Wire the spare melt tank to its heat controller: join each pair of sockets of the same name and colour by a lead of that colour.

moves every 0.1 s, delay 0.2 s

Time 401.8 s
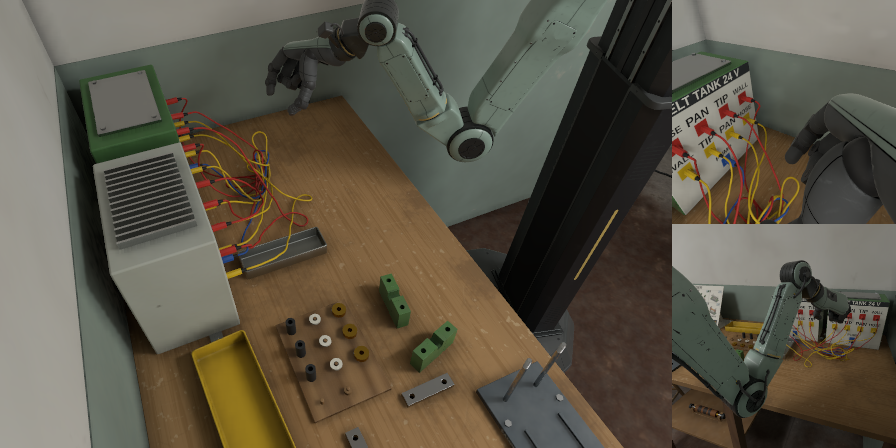C548 R469644471453581465440500580043t519514645i519599645m508553589r487549580e572667470

hold
hold
hold
hold
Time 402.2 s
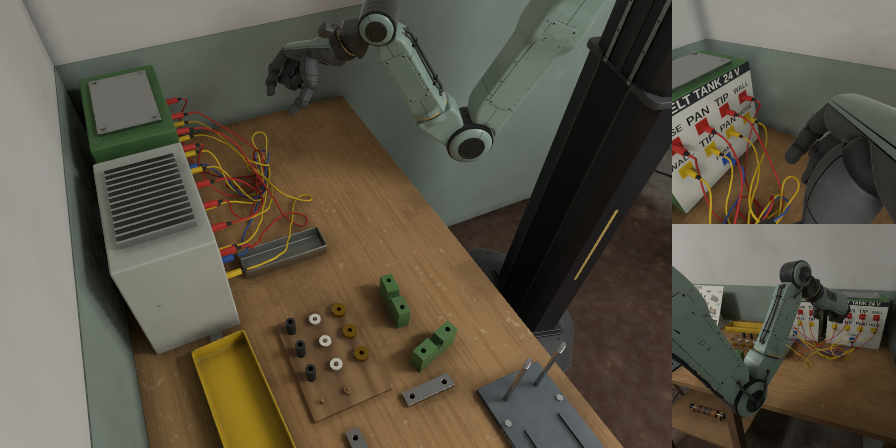C548 R469644471453581465440500580043t520514644i519599645m508553589r487548580e572667470

hold
hold
hold
hold
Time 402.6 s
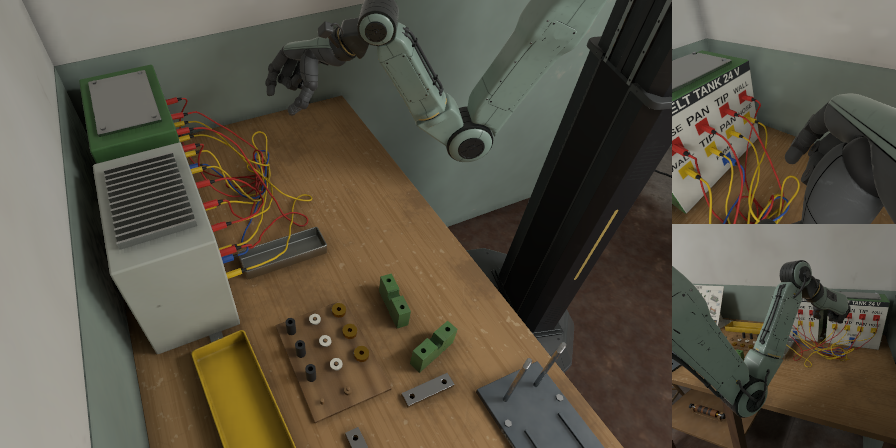C548 R469644471453581465440500580043t520514644i519599645m508553589r487548580e572667470

done
